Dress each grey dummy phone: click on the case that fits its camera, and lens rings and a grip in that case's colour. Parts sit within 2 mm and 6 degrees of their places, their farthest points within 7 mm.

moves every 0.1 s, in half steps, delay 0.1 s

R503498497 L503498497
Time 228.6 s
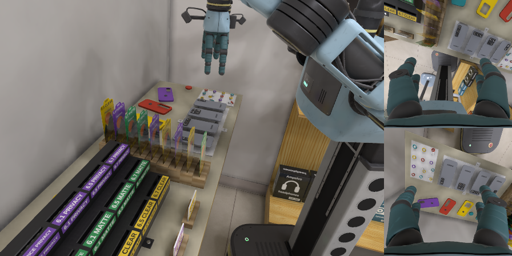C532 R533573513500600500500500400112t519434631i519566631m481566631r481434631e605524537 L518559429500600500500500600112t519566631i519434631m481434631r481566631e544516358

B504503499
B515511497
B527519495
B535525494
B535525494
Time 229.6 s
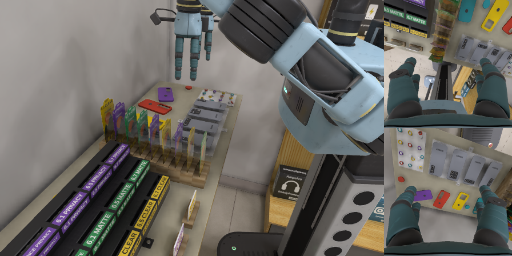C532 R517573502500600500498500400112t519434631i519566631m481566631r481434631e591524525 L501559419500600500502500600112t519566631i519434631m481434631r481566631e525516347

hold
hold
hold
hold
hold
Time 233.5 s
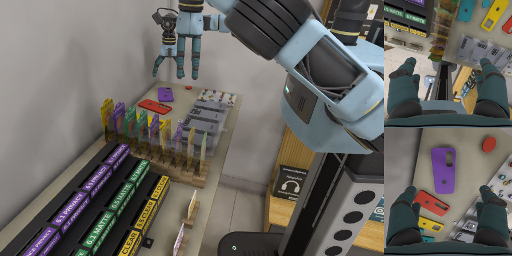C532 R483611543500600500599500512112t519434631i519566631m481566631r481434631e558550525 L500559419500600500502500600112t519566631i519434631m481434631r481566631e526516347

hold
hold
hold
R498512501t500511500i500490500m500490500r500510500 L497498481
R497530505t500512500i500488500m500488500r500512500 L492498462
R492554512t500511500i500489500m500489500r500511500 L485500442
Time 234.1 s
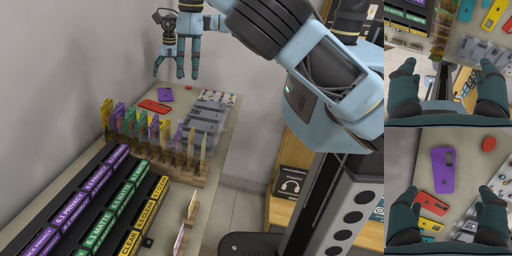C532 R483612543500600500599500512106t519439632i519562632m481562632r481438632e558550525 L500559418500600500502500600112t519566631i519434631m481434631r481566631e526516347

R487572516501500502500t500506500i500493500m500493500r500507500 L481500429
R486584520t500507500i500490501m500490501r500510501 L482500426
R487588522t500503500i500497500m500497500r500503500 L481500429
R490578519t500501500 L486500441
R493562514t500512500i500483500m500483500r500517500 L489498457
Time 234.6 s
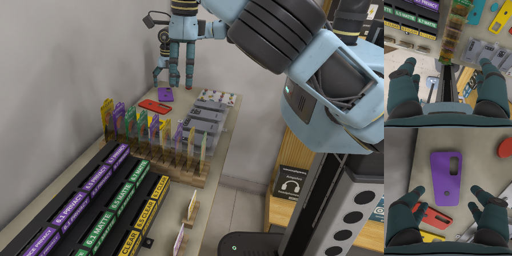C532 R480627546500600500599500512083t519450631i519549632m481549632r481451632e552555523 L496559405500600500502500600112t519566631i519434631m481434631r481566631e526517336

R498540507t500500499i500500499m500500499r500500499 L495498473
Rt500508500i500488500m500489500r500512500
Rt500494500i500507499m500507499r500493499
R502500499t500496500
hold
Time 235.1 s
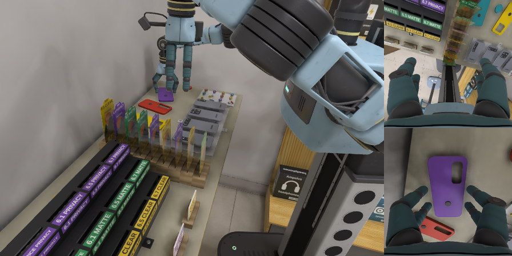C532 R480634548500600500599500512073t519454632i519543632m481544632r481457632e549558520 L495559401500600500502500600112t519566631i519434631m481434631r481566631e526517332

hold
hold
hold
L505498496
hold
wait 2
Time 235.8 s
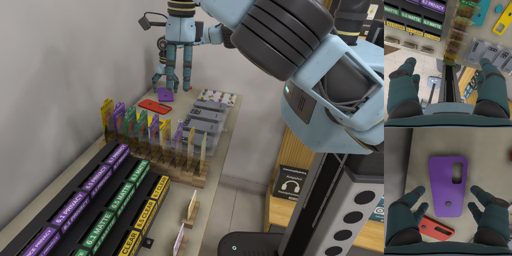C532 R479634548500600500599500512082t519451631i519549631m481549631r481451631e549559520 L495559401500600500502500600112t519566631i519434631m481434631r481566631e526517332

hold
R503504497
R503512497
R503518497
R503520497
R503518497
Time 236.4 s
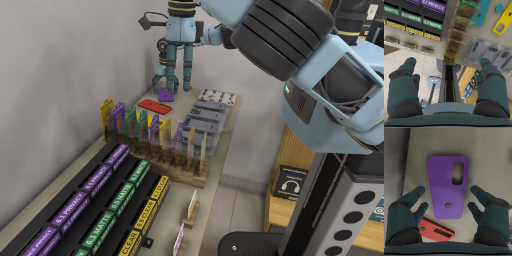C532 R480636548500600500599500512082t519451631i519549631m481549631r481451631e548559520 L495559401500600500502500600112t519566631i519434631m481434631r481566631e526517332

R503512497
hold
hold
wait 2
R502500499t500505500i500495500m500496500r500504500
hold
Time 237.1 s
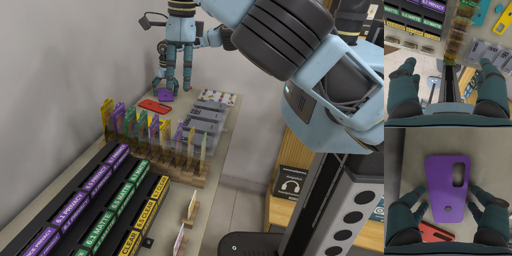C532 R480639548500600500599500512082t519451631i519549631m481549631r481451631e547561519 L495559401500600500502500600112t519566631i519434631m481434631r481566631e526517332

R503500497m500495500r500505500
Rt500505500i500495500m500495500r500505500
R503498497t500505500i500495500m500495500r500505500
Rt500505500m500495500r500505500
Rt500501500i500499500m500499500r500501500
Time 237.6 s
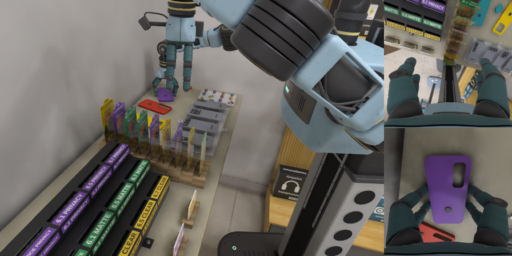C532 R480639548500600500599500512071t519457631i519544631m481544631r481456631e547561519 L495559401500600500502500600112t519566631i519434631m481434631r481566631e526517332

Rt500510499i500483499m500484499r500516499
Rt500521497i500467494m500468494r500531494
Rt500528494i500457488m500457488r500542488
Rr500541489
hold
R503494497t500526495
R503478497500498500500
R505458496500492500500
R515436490500480500500
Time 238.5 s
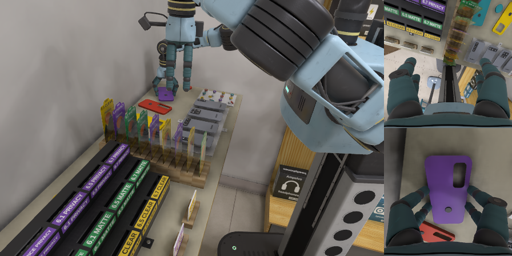C532 R480638548500600500599500512065t519460630i519542631m481541631r481460631e547560519 L495559401500600500502500600112t519566631i519434631m481434631r481566631e526517332

R528424481501468502500
R548430467500458500500
R563444457500454500500
R575462449500452500500
R581478444500452500500
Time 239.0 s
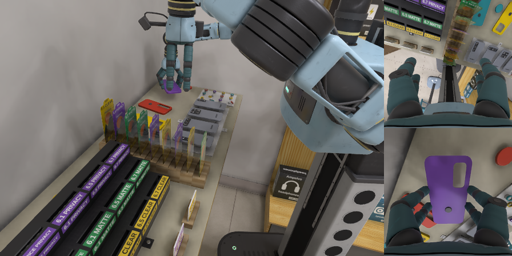C532 R487625543499600501594500535065t519460630i519542631m481541631r481460631e559555526 L495559401500600500502500600112t519566631i519434631m481434631r481566631e526517332

R584490441499452498500
R586494440499452498500
R588498440499452498500
R588498440499450498500
R588500440499450498500
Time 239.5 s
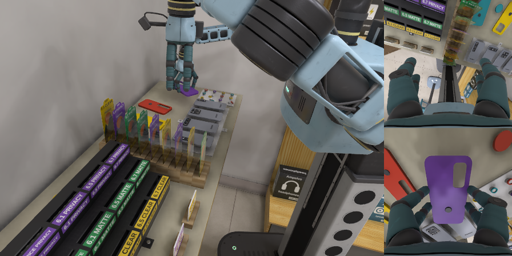C532 R503624532499600501577500564065t519460630i519542631m481541631r481460631e577554531 L495559401500600500502500600112t519566631i519434631m481434631r481566631e526517332

R587500442499450498500
R587500442499452498500e576508493
R587500442499452498500
R586502440499452498500
R584506441499452498500
